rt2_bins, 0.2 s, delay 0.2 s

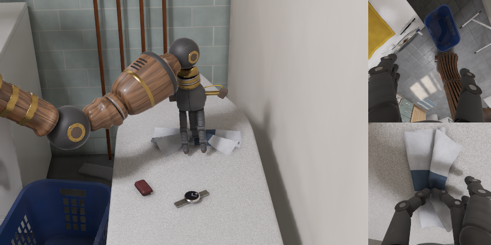R 665 -423 907, 11 -9 -99, -80 -60 -3, 0, tips 0 -7 146, 23 78 145, 0 10 147, -23 78 145. L 435 370 1169, 0 0 -100, 0 -100 0, 126, tips 0 76 145, 23 -74 147, 0 -74 147, -23 -74 147. Camera -300 -1264 1755, 62 57 -54, 67 -74 -1

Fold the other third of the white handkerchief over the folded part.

0 130 130 128 128 129 128 239 128 126 128 128 129 126 128 129 129 128 130 126 127 127 128 128 128 128 0 128 128 128 128 128 128 128 128 128 128 128 128
